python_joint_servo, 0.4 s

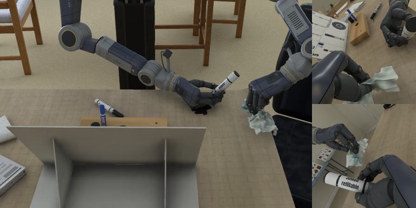R joints -18 21 -53 59 27 9 80, 377 293 921, -17 98 -12, 98 16 -10, 17, tips 15 30 124, 24 62 126, 6 61 124, -10 43 55, -22 42 51. L joints 60 74 -97 43 129 -82 -106, 502 382 945, 2 -14 -99, -16 98 -14, 0, tips 15 -38 125, 22 -49 125, 6 -47 126, -10 -43 56, -22 -42 51. Torso joints 681. Base. Camera 1465 98 1691, -80 -1 -60, 0 100 -1
right.servo_j([-0.320, 0.360, -0.922, 1.027, 0.479, 0.157, 1.398])
right.gripper.move(0.017)
right.move_thumb(0.015, 0.030, 0.124)
right.move_index(0.024, 0.062, 0.126)
right.move_middle(0.006, 0.061, 0.124)
right.move_ring(-0.010, 0.043, 0.055)
right.move_little(-0.022, 0.042, 0.051)
left.servo_j([1.046, 1.286, -1.694, 0.758, 2.252, -1.431, -1.845])
left.gripper.move(0.000)
left.move_thumb(0.015, -0.038, 0.125)
left.move_index(0.022, -0.049, 0.125)
left.move_middle(0.006, -0.047, 0.126)
left.move_ring(-0.010, -0.043, 0.056)
left.move_little(-0.022, -0.042, 0.051)
torso.move(0.681)
base.move(0.000, 0.000, 0.000)

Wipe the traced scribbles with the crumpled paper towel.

right.servo_j([0.050, 0.335, -1.262, 1.143, 0.378, 0.153, 1.531])
right.gripper.move(0.002)
right.move_thumb(0.017, 0.041, 0.121)
right.move_index(0.023, 0.053, 0.123)
right.move_middle(0.006, 0.059, 0.124)
left.servo_j([1.045, 1.286, -1.694, 0.761, 2.252, -1.430, -1.843])
left.move_thumb(0.019, -0.074, 0.106)
left.move_index(0.018, -0.032, 0.117)
left.move_middle(0.003, -0.030, 0.115)
left.move_ring(-0.011, -0.043, 0.056)
left.move_little(-0.022, -0.041, 0.051)
